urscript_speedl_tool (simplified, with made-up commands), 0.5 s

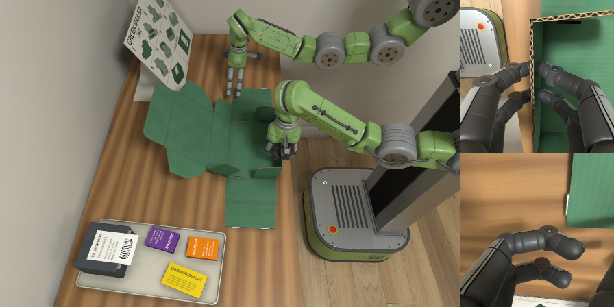R 20 832 917, -6 99 14, -9 14 -99, 63, tips 18 25 94, 18 104 128, -18 105 127, -18 22 98. L 156 805 535, 0 100 0, -100 0 7, 0, tips 19 5 145, 18 -8 146, -18 -7 145, -18 5 145. Base. Camera 867, 0 83 55, 100 0 0

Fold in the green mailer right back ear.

right: speedl(in_tool([-0.117, 0.040, 0.029, -0.01, -0.13, 0.02]), a=5)
right: rq_move(128)
right: set_thumb([0.000, 0.000, 0.000])
right: set_index([0.000, 0.000, 0.000])
right: set_middle([0.000, 0.000, 0.000])
right: set_ring([0.000, 0.000, 0.000])
left: speedl(in_tool([-0.001, 0.001, 0.001, 0.00, 0.00, 0.00]), a=5)
left: rq_move(255)
left: set_thumb([0.000, 0.000, 0.000])
left: set_index([0.000, 0.000, 0.000])
left: set_middle([0.000, 0.000, 0.000])
left: set_ring([0.000, 0.000, 0.000])
set_base([0.000, 0.000, 0.000])
